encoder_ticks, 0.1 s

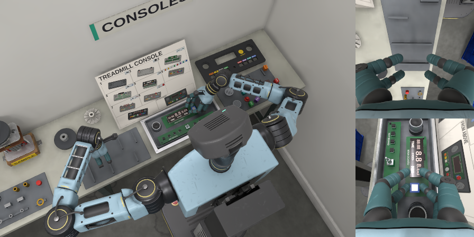R joints 30 53 -51 107 90 -60 31, 414 -109 53, -1 66 -75, 100 1 0, 15, tips 19 -16 131, 19 16 131, -19 17 131, -19 -17 132. L joints 73 87 -83 125 -97 82 -141, 367 343 131, 0 0 -100, -100 -1 0, 39, tips 19 28 112, 19 -27 112, -19 -27 112, -19 27 112. Torso joints 677. Base. Camera -118 229 1435, 34 -17 -92, -45 -89 0
2388,2655,1464,3260,3077,1366,2405,15,19,-16,131,19,16,131,-19,17,131,-19,-17,132,2878,3036,1104,3472,947,2984,445,39,19,28,112,19,-27,112,-19,-27,112,-19,27,112,677,0,0,2048

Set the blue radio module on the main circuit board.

2381,2650,1460,3249,3073,1374,2394,15,19,-17,131,19,17,131,-19,8,128,-19,-9,129,2878,3036,1104,3472,947,2984,445,39,19,28,112,19,-27,111,-19,-27,112,-19,27,111,677,0,0,2048
